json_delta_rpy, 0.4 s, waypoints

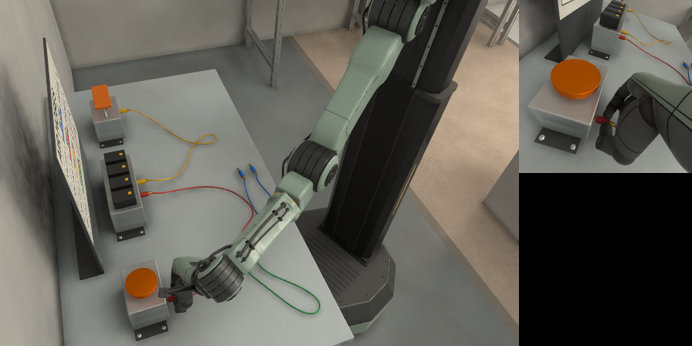R 770 2 36, 35 -5 -94, -49 -86 -14, 0, tips 21 42 128, 25 67 131, 8 54 77, -14 51 68. Base. Camera 995 446 1013, -50 -46 -74, -72 69 5

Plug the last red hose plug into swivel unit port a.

{"arm": {"position": {"x": 14.9, "y": -7.5, "z": 0.8}, "rotation": {"roll": 0.0, "pitch": -0.2, "yaw": 0.1}, "thumb": {"thumb_x": 4.0, "thumb_y": 18.3, "thumb_z": -9.6}, "index": {"index_x": 3.9, "index_y": -18.0, "index_z": -11.4}, "middle": {"middle_x": 0.0, "middle_y": -0.1, "middle_z": -0.3}, "ring": {"ring_x": 0.0, "ring_y": 0.0, "ring_z": 0.2}}, "base": {"forward": 0.5, "left": 0.0, "turn_left": 0.0}}
